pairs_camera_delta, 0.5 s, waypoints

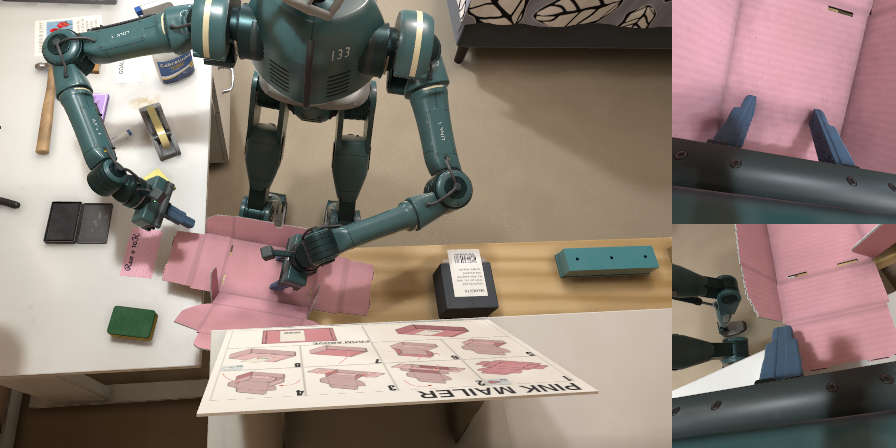R -343 -3 1220, 61 44 66, -16 88 -45, 0. L -133 113 1220, -50 32 81, 16 -88 44, 60. Base. Camera 1223, 8 -43 -90

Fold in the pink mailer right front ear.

R: position x=+49 y=-26 z=+44 rotation rx=+0.2 ry=+1.6 rz=-1.4 grip=+1 | L: position x=-1 y=+5 z=+11 rotation rx=-0.3 ry=+0.4 rz=-0.2 grip=-1
